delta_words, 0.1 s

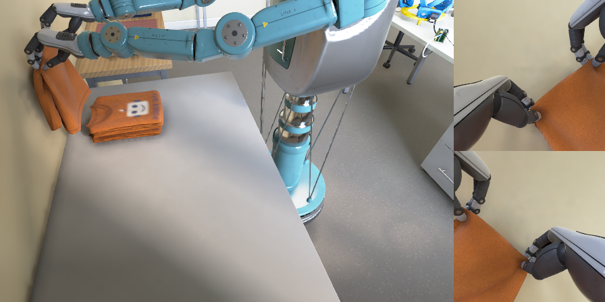R -508 366 822, -66 69 -30, -66 -72 -22, 1, tips 14 43 122, 21 58 125, 4 59 126. L -472 366 667, -72 69 -3, 69 72 10, 2, tips 19 -37 125, 21 -55 127, 4 -53 126. Base. Camera 652, 0 72 70, 100 0 0

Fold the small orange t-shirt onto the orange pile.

R right 5 down 12 away 1 close 1t504522490i499483493m501490495 L right 5 down 12 away 1 tipaway 0 close 2t501469486i498523489m501510494 B500500500
